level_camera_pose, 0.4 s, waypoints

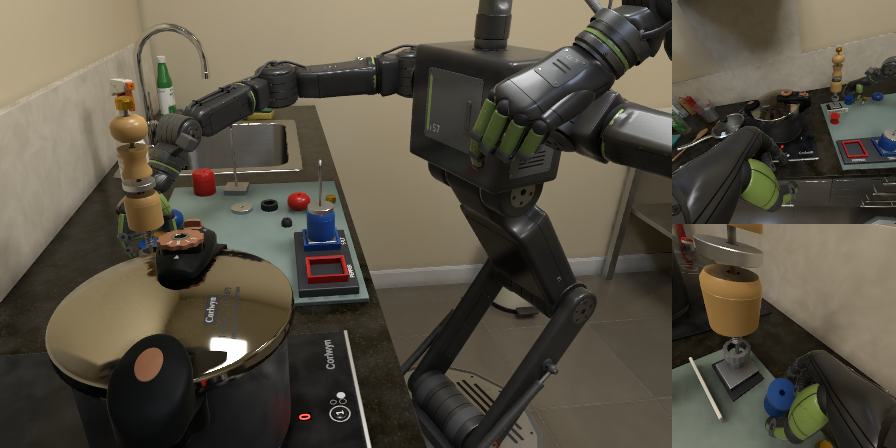R -335 446 812, 20 93 -29, -84 1 -55, 35, tips 15 12 124, 15 81 125, 6 44 74, -10 40 66, -22 39 59. L 182 190 563, -18 92 34, 90 1 44, 14, tips 15 -27 124, 15 -67 126, 6 -43 74, -10 -40 66, -22 -39 60. Base. Camera 487, 0 44 90, 100 0 0
R416612453520593471416501445035t500500500i500500500m500500500r500500500l500500500 L546547391482592534590501544014t500500500i500500500m500500500r500500500l500500500 B500500500

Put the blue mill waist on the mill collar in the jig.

R416612453520593471416501445028t500505500i500495500m500500499r500500499l501500500 L546547391483593533590501544014r500500499
